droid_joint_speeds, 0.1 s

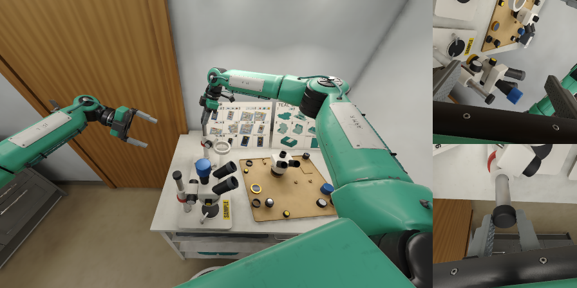R joints 99 31 -100 72 -66 74 130, 727 -149 288, 2 34 -94, -100 6 0, 29. L joints 81 37 -77 76 -42 77 -150, 646 95 326, -29 -81 -50, 9 -55 83, 110. Torso joints 708. Base. Camera 137 -26 684, 70 -22 -68, -30 -95 0

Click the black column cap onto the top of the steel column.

[0.01, 0.01, -0.01, 0.02, -0.02, -0.01, 0.01, 0.59, 0.00, 0.00, 0.00, 0.01, 0.00, 0.00, 0.00, 0.00, 0.001, 0.000, 0.000, 0.00]
